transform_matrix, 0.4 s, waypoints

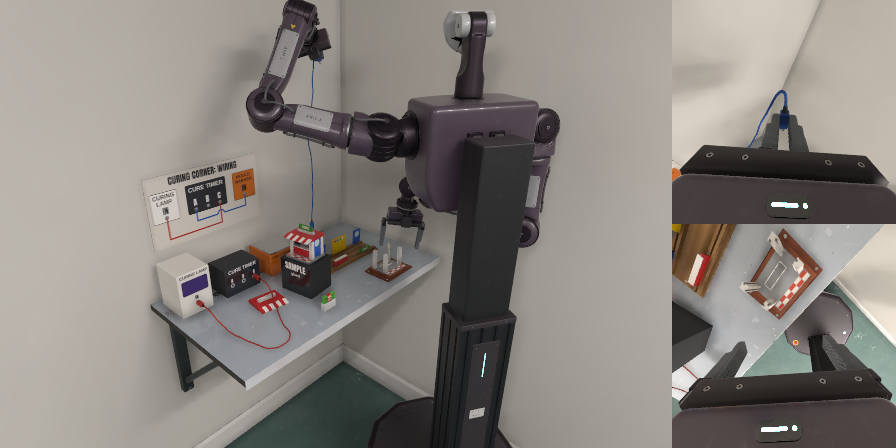R 268 84 151, 2 13 -99, -21 -97 -14, 110. L 527 293 736, 82 -38 -44, -28 -92 26, 12. Base. Camera -1025 612 828, 89 -21 -40, -24 -97 -1
right matrix: 0.978 -0.206 0.023 0.268 -0.207 -0.969 0.134 0.084 -0.005 -0.136 -0.991 0.151; gripper: 0.110
left matrix: 0.502 -0.285 0.817 0.527 0.091 -0.922 -0.377 0.293 0.860 0.264 -0.437 0.736; gripper: 0.012
base: 0.000 0.000 0.000

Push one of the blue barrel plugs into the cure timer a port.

left matrix: 0.501 -0.285 0.817 0.527 0.092 -0.921 -0.377 0.293 0.860 0.264 -0.436 0.736; gripper: 0.000
